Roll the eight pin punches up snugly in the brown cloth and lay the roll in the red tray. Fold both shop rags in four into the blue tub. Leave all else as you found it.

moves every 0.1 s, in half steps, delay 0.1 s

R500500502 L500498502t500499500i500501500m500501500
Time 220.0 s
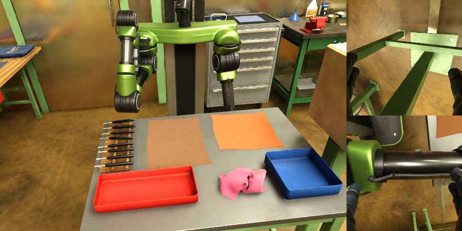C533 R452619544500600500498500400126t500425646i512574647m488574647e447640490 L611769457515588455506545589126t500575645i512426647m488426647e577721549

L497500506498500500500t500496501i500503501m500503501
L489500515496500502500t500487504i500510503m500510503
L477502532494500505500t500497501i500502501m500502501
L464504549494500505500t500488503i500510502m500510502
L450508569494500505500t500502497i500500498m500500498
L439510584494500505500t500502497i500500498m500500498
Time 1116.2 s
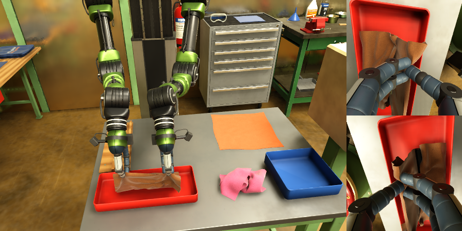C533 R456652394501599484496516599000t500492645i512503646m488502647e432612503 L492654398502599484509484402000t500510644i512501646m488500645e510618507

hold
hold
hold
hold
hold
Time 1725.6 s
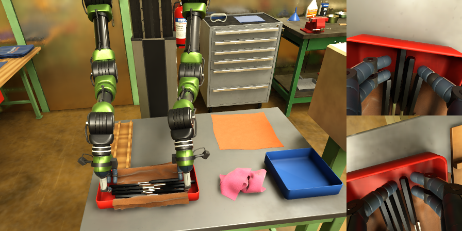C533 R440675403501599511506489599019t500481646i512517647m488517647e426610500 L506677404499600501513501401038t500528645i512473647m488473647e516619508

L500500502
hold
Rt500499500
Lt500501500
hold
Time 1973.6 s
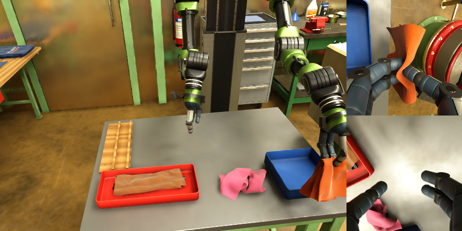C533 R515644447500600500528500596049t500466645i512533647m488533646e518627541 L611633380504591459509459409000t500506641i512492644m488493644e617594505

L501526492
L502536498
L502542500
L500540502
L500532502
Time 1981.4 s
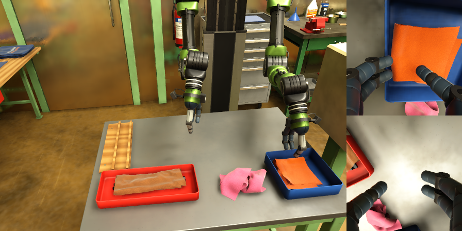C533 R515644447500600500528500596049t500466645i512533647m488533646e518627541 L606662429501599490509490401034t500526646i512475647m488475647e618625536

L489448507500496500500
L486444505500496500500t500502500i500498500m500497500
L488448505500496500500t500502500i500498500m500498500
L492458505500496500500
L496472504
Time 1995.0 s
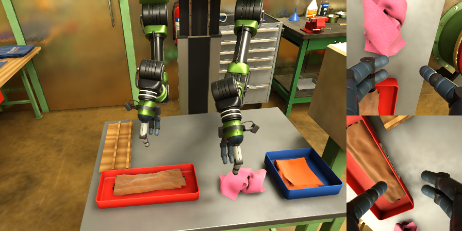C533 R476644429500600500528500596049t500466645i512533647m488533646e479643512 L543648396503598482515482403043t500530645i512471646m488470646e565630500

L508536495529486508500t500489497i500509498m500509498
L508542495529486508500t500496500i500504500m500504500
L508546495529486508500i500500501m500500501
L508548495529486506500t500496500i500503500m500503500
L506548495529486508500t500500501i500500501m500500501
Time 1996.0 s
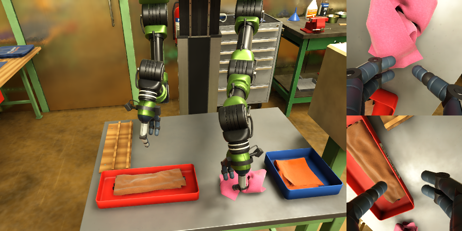C533 R476644428500600500528500596049t500466645i512533647m488533646e479643512 L545666394495598517531518407023t500519645i512480646m488479646e565609485

L501536506t500503501
L501534506
L502530504
L502526504i500501500
L502522504
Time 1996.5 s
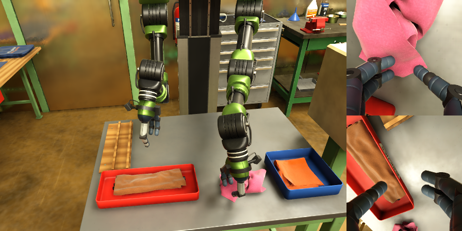C533 R476644429500600500528500596049t500466645i512533647m488533646e479643512 L545674394495598517531518407027t500522646i512478646m488478647e565608485

L502520504
L500516504
hold
L501506506
hold
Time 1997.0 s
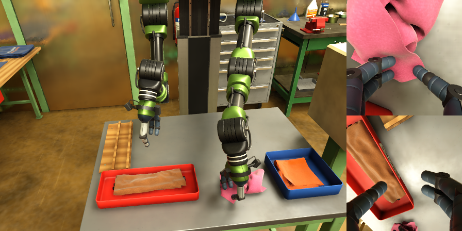C533 R476644429500600500528500596049t500466645i512533647m488533646e479643512 L545677394495598517531517407025t500521645i512479646m488478647e565606484

hold
hold
L501508508494500499500t500502501
L501508510486500497500t500501500m500502499
L501510510482500496500t500496499i500504499m500505498
L503510510481500494500t500491497i500508498m500509497
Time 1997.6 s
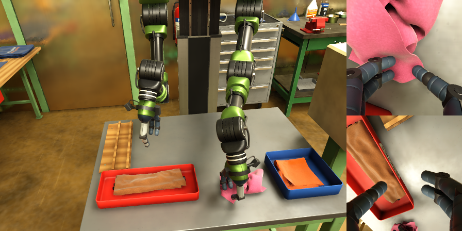C533 R476644429500600500528500596049t500466645i512533647m488533646e479643512 L545677394496599512532513406024t500520645i512479646m488479647e565610486

L503508506486500495500t500484494i500513496m500514496
L504504504490500497500t500482492i500516495m500515495
L504502500t500486494i500513496m500513496
Lt500493498
L502498498500500500500t500513507i500490505m500490505
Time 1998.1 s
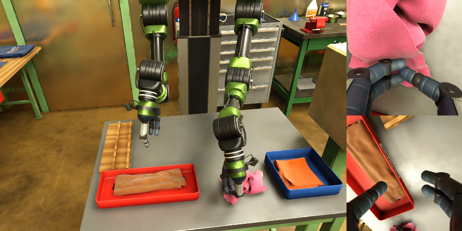C533 R476644428500600500528500596049t500466645i512533647m488533646e479643512 L545678394499600504532504405000t500502638i512495642m488495642e565620492

L502498498504500500500t500510507i500494505m500495504
L504500496506500501500t500506506i500497504m500498504
L504502496508500503500i500501502
L506504495508500503500t500498502i500503501m500503501
L506506495t500497501i500505500m500504500
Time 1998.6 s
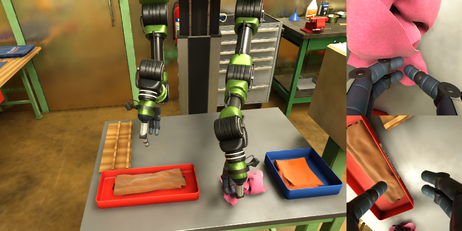C533 R476644429500600500528500596049t500466645i512533647m488533646e479643512 L545677393498600507532507405000t500508645i512491647m488492647e565616489

Lt500496501i500505500m500505500
Lt500496501i500505500m500505500
Li500506500m500506500
Lt500495498i500505498m500506498
Lt500486492i500513494m500513494
Lt500478487i500519490m500519490
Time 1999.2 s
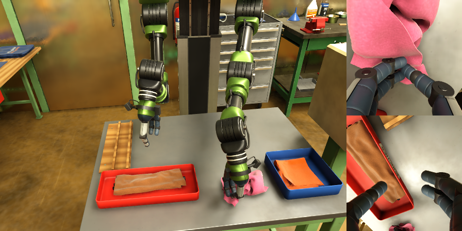C533 R476644429500600500528500596049t500466645i512533647m488533646e479643512 L545677392497600508532509406000t500504646i512495648m488495648e565611487

Lt500477486i500520490m500520489
hold
hold
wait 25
L503502506498500498500
L503498506496500498500t500484491i500514493m500514493
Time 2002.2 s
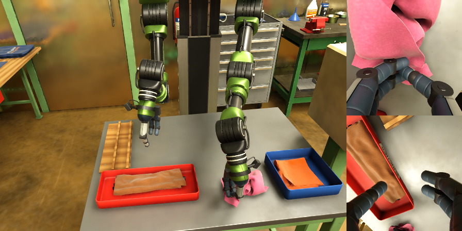C533 R476644429500600500528500596049t500466645i512533647m488533646e479643512 L545678392497600508532509406000t500500644i512498646m488498646e565611487

L503492506494500499500t500500497i500500497m500500497
L503486506494500499500t500505501i500497500m500497500
L502482504t500514501i500488500m500488500
L502482504t500508502i500494501m500495501
L502484502t500513501i500488501m500489501
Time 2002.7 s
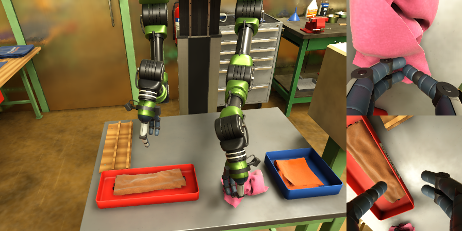C533 R476644428500600500528500596049t500466645i512533647m488533646e479643512 L545676392498600505532505405001t500509645i512491646m488491646e565616489

L502486500t500504500i500496500m500496500
L502486498t500511500i500489500m500489500
L502488498t500503500i500497500m500496500
L502490500t500510500i500490500m500490500
L502492502
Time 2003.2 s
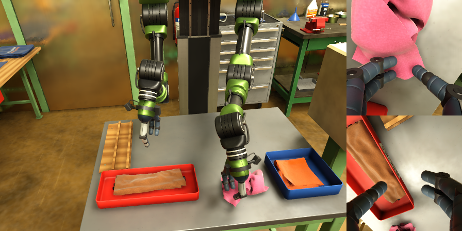C533 R476644428500600500528500596049t500466645i512533647m488533646e479643512 L546674391498600505532505405022t500520646i512481647m488481647e565615489

Lm500494500
hold
hold
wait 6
L501500506500510500500t500497500i500501500m500502500
L501504508502520500500t500493498i500505499m500506499
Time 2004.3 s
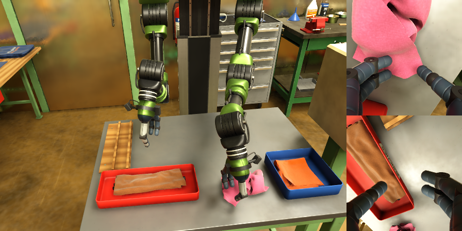C533 R476644428500600500528500596049t500466645i512533647m488533646e479643512 L546673391498600505532505405036t500527646i512474646m488474647e565615489

L499508508502528500500t500497499i500502499m500503499
L499510508502530502500t500490497i500509498m500509498
L499512506502522502500t500502501i500500501m500499501
L501514506
L500514504t500505502m500496501
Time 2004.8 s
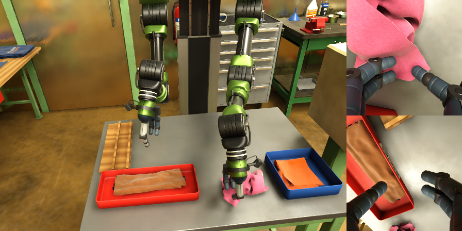C533 R476644429500600500528500596049t500466645i512533647m488533646e479643512 L545675392499600507516507401024t500521644i512479646m488480646e566617490

L500514504
L500512504
L500512504
hold
Li500498500m500499500
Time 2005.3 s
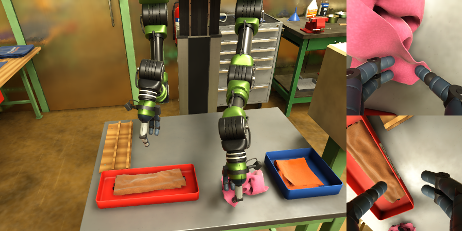C533 R476644429500600500528500596049t500466645i512533647m488533646e479643512 L545677392499600507515507401029t500524646i512478646m488478646e566616489

Lt500499500i500499500
Lt500495498i500503499m500504499
Lt500490497i500508499m500508498
Lt500485495i500512497m500512497
Lt500486495i500512497m500512497
Li500509498m500509498
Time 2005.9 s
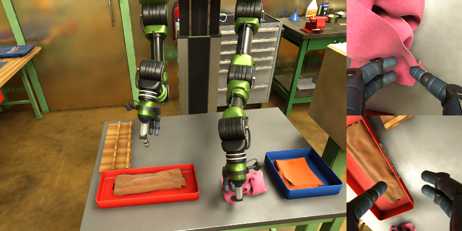C533 R476644429500600500528500596049t500466645i512533647m488533646e479643512 L545678392499600507515507401013t500514642i512485644m488484644e566616489

Lt500497500i500504500m500504500
Lt500503502i500498501m500499501
Lt500508505i500494503m500494503
Lt500511505i500491504m500492504
Lt500509504i500491504m500492504
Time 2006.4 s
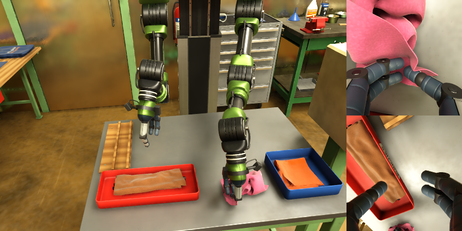C533 R476644429500600500528500596049t500466645i512533647m488533646e479643512 L545678392499600507514507401001t500509642i512491643m488491643e566616489

Lt500508503i500492503m500492503
Lt500507503i500492503m500492503
Lt500507502m500492502
Lt500508502i500492502m500492502
Li500492502m500492502
Lt500508502
hold
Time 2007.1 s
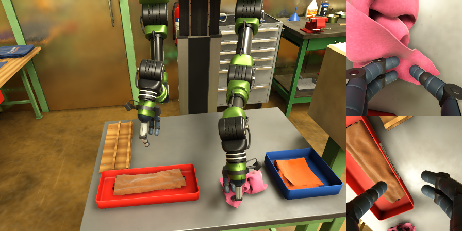C533 R476644429500600500528500596049t500466645i512533647m488533646e479643512 L545677392499600507514507401016t500517645i512484646m488483646e566616489

Li500493502
Lt500507502i500493502m500494502
L503506506t500508502i500492502m500494502
L503502506
L503496506i500492502m500493502
L502492504t500507501i500492502
L502490504t500508501i500491502m500493501
L500490500500502500500i500493501m500495500
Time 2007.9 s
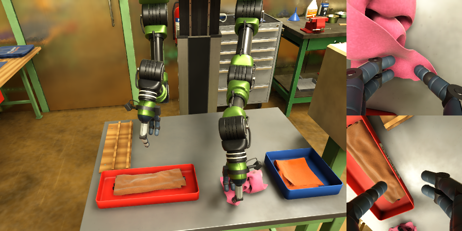C533 R476644428500600500528500596049t500466645i512533647m488533646e479643512 L545677392499600507515507401030t500524647i512477648m488477648e566616489

L500490498t500502499i500495499m500498499
L500490496502504500500t500497499i500502499m500502499
L500492496t500498499i500502499m500501499
L501494494i500502499
L501496494500502500500t500502499i500499499m500498499
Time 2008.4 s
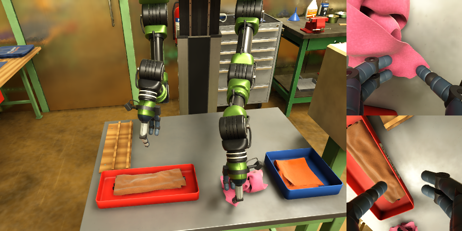C533 R476644429500600500528500596049t500466645i512533647m488533646e479643512 L545675391499600508513508401034t500526646i512474647m488476647e566614488

L502496496500504500500t500502500
L500498500t500502500m500498500
L500502502
L500506504
L500512504
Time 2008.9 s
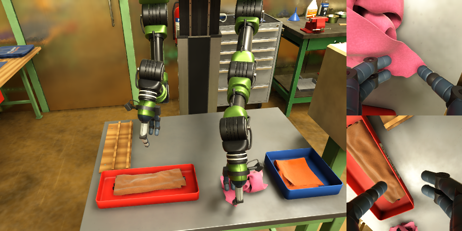C533 R476644429500600500528500596049t500466645i512533647m488533646e479643512 L545675390499600508511508401038t500528646i512473647m488473647e566611486

L502514504
L502514504
L503510506t500497499i500502499m500502499
L503510508502500500500t500493499i500506499m500506499
Lt500487496i500511497m500511497
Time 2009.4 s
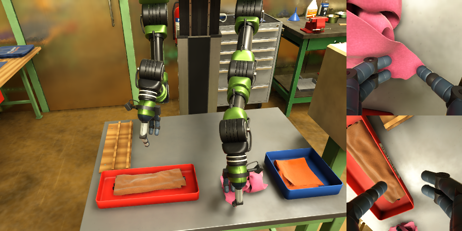C533 R476644429500600500528500596049t500466645i512533647m488533646e479643512 L545677389499600508511508401034t500526645i512474646m488474646e566610486

L501508510t500480493i500516495m500516495
L501506510t500483494i500515496m500515496
L501500510t500492498i500508498m500508498
L501498510t500501502i500502501m500502501
L501498510t500505505i500498503m500498503
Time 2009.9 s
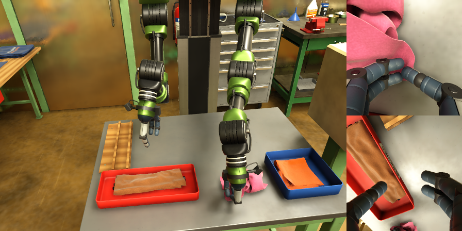C533 R476644428500600500528500596049t500466645i512533647m488533646e479643512 L545678390499600509511509401000t500505638i512492642m488492642e566610486

L501498510t500505504i500497503
Lt500508504i500495503m500494503
L501502508t500510504i500493502m500492503
L501502508t500510504i500493502m500492503
Lt500510503i500494501m500493502
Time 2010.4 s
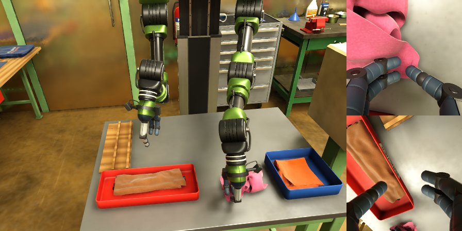C533 R476644429500600500528500596049t500466645i512533647m488533646e479643512 L545678391499600508511509401008t500511643i512486646m488487645e566612487

Lt500510503i500495501m500493502
L503506508t500510503i500496501
Lt500510503m500495501
Lt500510503
L503508506t500510503
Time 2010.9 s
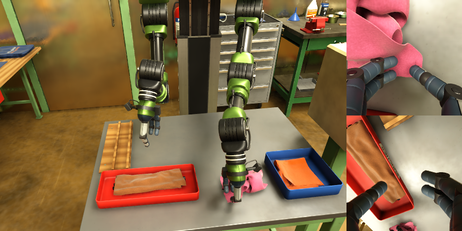C533 R476644429500600500528500596049t500466645i512533647m488533646e479643512 L545677391499600508511508401018t500517644i512482646m488481647e566613487

Lt500510503i500497501
hold
Lt500513502i500494501m500496500
L502508504t500513502i500494501
L502508504t500515502i500492501m500495500
L502508500t500514502i500491501m500495500
